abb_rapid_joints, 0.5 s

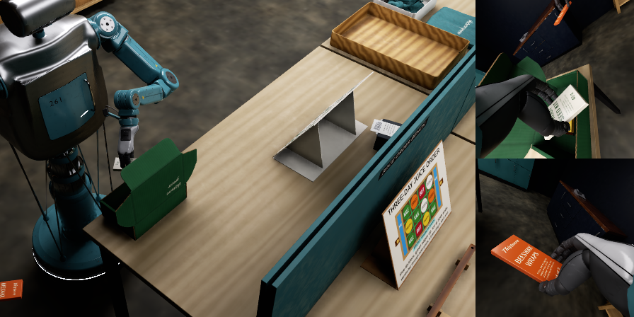R joints 24 91 -41 93 59 -37 66, 453 -588 951, 13 13 -98, 77 -64 1, 53, tips 14 11 124, 22 78 126, 4 80 125. L joints 44 25 -56 126 33 -86 19, 394 28 953, 8 6 -99, -63 78 0, 50, tips 15 -14 124, 22 -79 125, 4 -79 125. Torso joints 347. Base. Camera 1457 -766 2300, -42 56 -71, 77 64 4
T_ROB_R: MoveAbsJ [24.2,91.4,-40.8,93.5,59.4,-36.5,65.7], vmax, fine, tool0;
T_ROB_R: g_MoveTo 52.6;
T_ROB_R: Set_thumb [14.4,11.4,124.3];
T_ROB_R: Set_index [21.6,78.4,125.6];
T_ROB_R: Set_middle [4.3,79.6,125.0];
T_ROB_L: MoveAbsJ [43.5,25.1,-56.0,125.5,32.8,-85.6,19.1], vmax, fine, tool0;
T_ROB_L: g_MoveTo 50.4;
T_ROB_L: Set_thumb [15.1,-13.6,124.2];
T_ROB_L: Set_index [21.5,-78.9,125.5];
T_ROB_L: Set_middle [3.8,-79.2,125.5];
Set_torso [347.2];
Set_base [0.0,0.0,0.0];

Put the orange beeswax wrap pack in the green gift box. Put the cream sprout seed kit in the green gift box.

T_ROB_R: MoveAbsJ [24.4,88.1,-39.9,107.7,49.6,-40.9,69.7], vmax, fine, tool0;
T_ROB_R: g_MoveTo 38.1;
T_ROB_R: Set_thumb [15.9,25.5,123.2];
T_ROB_R: Set_index [21.2,68.4,124.3];
T_ROB_R: Set_middle [4.3,76.1,124.5];
T_ROB_L: MoveAbsJ [41.8,16.9,-57.5,117.8,16.3,-92.4,34.4], vmax, fine, tool0;
T_ROB_L: g_MoveTo 35.4;
T_ROB_L: Set_thumb [15.3,-27.3,122.5];
T_ROB_L: Set_index [21.2,-70.2,124.5];
T_ROB_L: Set_middle [3.9,-72.9,124.4];
Set_base [0.0,0.1,0.0];
